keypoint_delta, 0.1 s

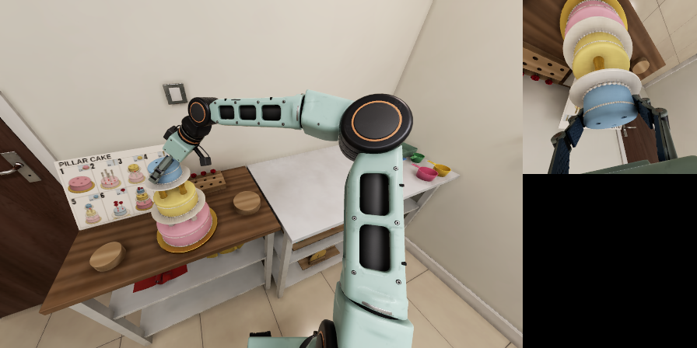R -322 337 475, -68 72 15, -20 1 -98, 93. Base. Camera 649, 0 60 80, 100 0 0

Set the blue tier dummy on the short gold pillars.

R501511500499500496501500504 B500500500
